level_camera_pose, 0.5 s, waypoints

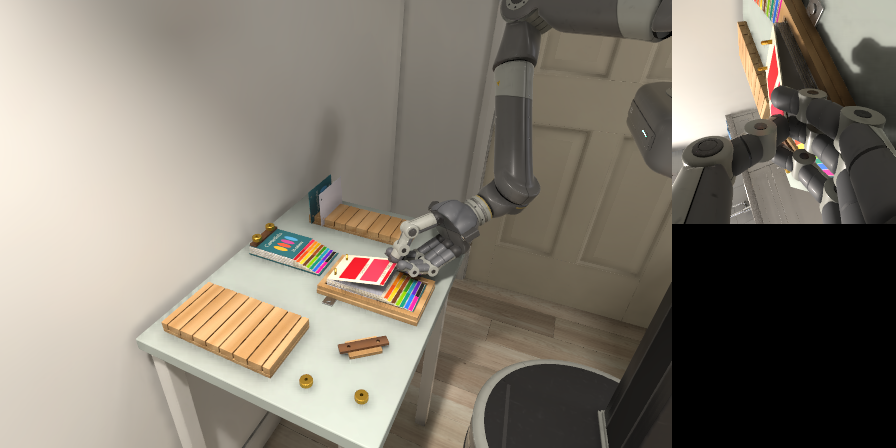R 126 531 717, -86 40 -31, 42 91 -1, 0, tips 0 -5 174, 30 -3 173, 0 9 178, -30 -3 173. Base. Camera 599, 0 53 85, 100 1 0
R531633429414540469542591499000t500500500i500500500m500500500r500500500 B500500500

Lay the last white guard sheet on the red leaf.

R531633429414540469542591499007t500493501i500506500m500508500r500506500
